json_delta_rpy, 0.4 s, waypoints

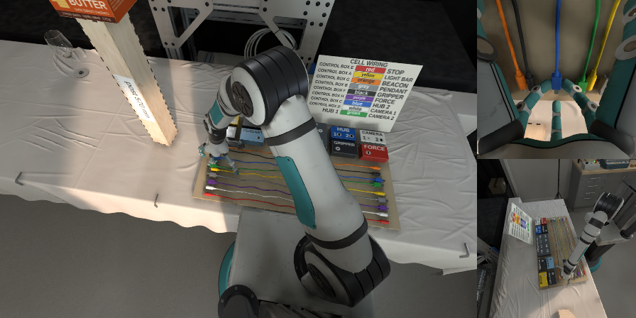R 441 367 29, 0 7 -100, -62 79 6, 113, tips 0 -118 127, 111 -36 130, 9 12 146, -36 49 147, -15 -4 146. Base. Camera 5 200 869, 46 8 -88, 17 -99 0

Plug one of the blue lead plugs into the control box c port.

{"arm": {"position": {"x": -0.4, "y": 2.7, "z": 26.8}, "grip": 0.69, "thumb": {"thumb_x": 0.0, "thumb_y": 0.0, "thumb_z": -0.3}, "index": {"index_x": 1.1, "index_y": -0.4, "index_z": -1.1}, "middle": {"middle_x": -2.9, "middle_y": -3.0, "middle_z": -2.4}, "ring": {"ring_x": 0.6, "ring_y": -0.7, "ring_z": -0.1}, "little": {"little_x": 3.4, "little_y": 2.0, "little_z": -1.9}}, "base": {"forward": 0.0, "left": -0.1, "turn_left": 0.0}}
